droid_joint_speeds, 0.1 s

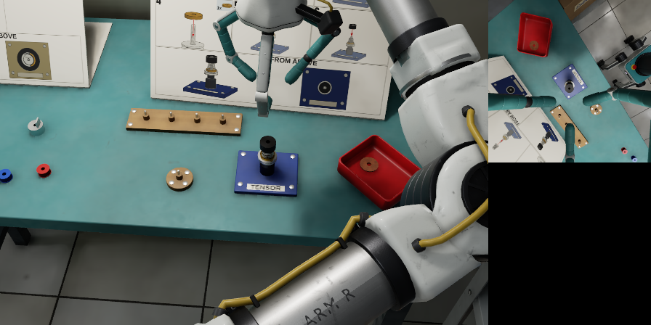R joints 112 66 -81 87 -85 113 93, 524 -390 1052, 0 0 -100, -33 94 0, 46, tips 0 -30 167, 26 14 168, -25 15 167. Torso joints 263. Base. Camera -38 -342 1622, 62 -1 -78, -4 -100 -1

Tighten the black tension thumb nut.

[0.00, 0.00, 0.00, 0.00, 0.00, 0.00, 0.00, 0.74, 0.000, 0.000, 0.000, 0.000, 0.000, 0.000, 0.000, 0.000, 0.000, 0.000, 0.000, 0.000, 0.00]
